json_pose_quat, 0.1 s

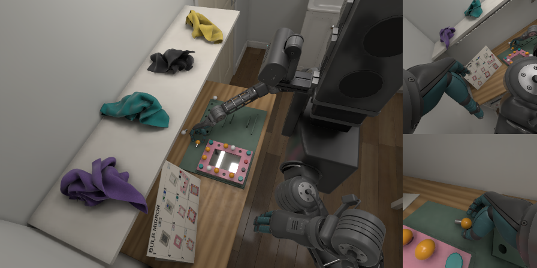R 568 -95 38, -2 53 -85, 100 5 0, 42, tips 15 18 124, 23 75 125, 7 75 125, -10 40 66. L 71 374 574, 0 0 -100, -100 0 0, 96, tips 15 12 123, 21 -106 124, 4 -106 125, -13 -107 122. Base. Camera 159 537 1250, 28 -47 -84, -93 -36 -11
{"right": {"position": [0.568, -0.095, 0.038], "rotation": [0.197, -0.663, -0.696, -0.191], "gripper": 0.042, "thumb": [0.015, 0.018, 0.124], "index": [0.023, 0.075, 0.125], "middle": [0.007, 0.075, 0.125], "ring": [-0.010, 0.040, 0.066]}, "left": {"position": [0.071, 0.374, 0.574], "rotation": [0.000, 0.707, -0.707, 0.000], "gripper": 0.096, "thumb": [0.015, 0.012, 0.123], "index": [0.021, -0.106, 0.124], "middle": [0.004, -0.106, 0.125], "ring": [-0.013, -0.107, 0.122]}, "base": [0.000, 0.000, 0.000]}

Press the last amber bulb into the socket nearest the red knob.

{"right": {"position": [0.568, -0.091, 0.034], "rotation": [0.198, -0.662, -0.697, -0.190], "gripper": 0.043}, "left": {"position": [0.072, 0.374, 0.574]}}
